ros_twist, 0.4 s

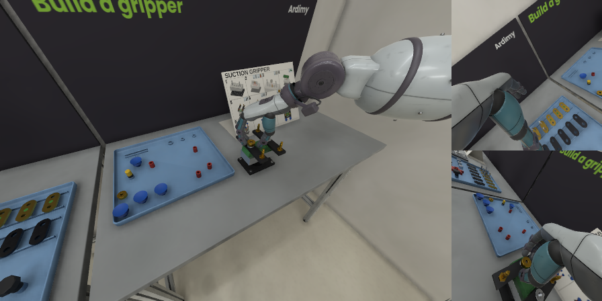R 604 -213 126, 4 3 -100, 64 76 5, 30, tips 21 32 153, 34 83 155, 9 83 154. L 505 547 357, 0 0 -100, -100 0 0, 119, tips 21 14 152, 30 -130 154, 6 -130 154. Base. Head -15 42. Camera 238 -22 442, 72 -19 -67, -26 -97 0

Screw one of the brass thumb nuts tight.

right_twist: {linear: {x: 0.002, y: -0.001, z: -0.002}, angular: {x: -0.01, y: 0.00, z: 1.25}}
right_gripper: {position: 0.030}
right_thumb: {thumb_x: 0.000, thumb_y: 0.000, thumb_z: 0.000}
right_index: {index_x: 0.000, index_y: 0.000, index_z: 0.000}
right_middle: {middle_x: 0.000, middle_y: 0.000, middle_z: 0.000}
left_twist: {linear: {x: 0.000, y: 0.000, z: 0.000}, angular: {x: 0.00, y: 0.00, z: 0.00}}
left_gripper: {position: 0.119}
left_thumb: {thumb_x: 0.000, thumb_y: 0.000, thumb_z: 0.000}
left_index: {index_x: 0.000, index_y: 0.000, index_z: 0.000}
left_middle: {middle_x: 0.000, middle_y: 0.000, middle_z: 0.000}
cmd_vel: {linear: {x: 0.000, y: 0.000}, angular: {z: 0.000}}
head: {pan: 0.00, tilt: 0.00}
